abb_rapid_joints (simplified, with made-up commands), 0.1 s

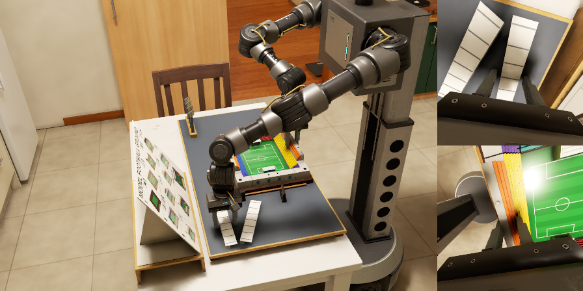R joints 84 -15 -116 106 -68 -12 -60, 312 49 103, 0 0 -100, 100 1 0, 27. L joints 76 17 -119 27 -60 22 20, 652 372 55, 1 0 -100, 100 0 1, 54. Torso joints 796. Base. Camera 816 1438 1090, -12 -82 -56, -98 19 -6
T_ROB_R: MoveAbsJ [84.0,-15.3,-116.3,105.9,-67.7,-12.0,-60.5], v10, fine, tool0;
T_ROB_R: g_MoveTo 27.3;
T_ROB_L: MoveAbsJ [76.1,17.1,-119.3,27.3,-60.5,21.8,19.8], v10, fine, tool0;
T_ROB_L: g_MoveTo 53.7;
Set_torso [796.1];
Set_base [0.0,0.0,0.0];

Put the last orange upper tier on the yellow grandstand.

T_ROB_R: MoveAbsJ [83.8,-15.4,-116.5,105.4,-67.6,-11.8,-60.8], v20, fine, tool0;
T_ROB_R: g_MoveTo 0.3;
T_ROB_L: MoveAbsJ [75.5,16.5,-120.1,26.0,-59.9,22.6,19.8], v60, fine, tool0;
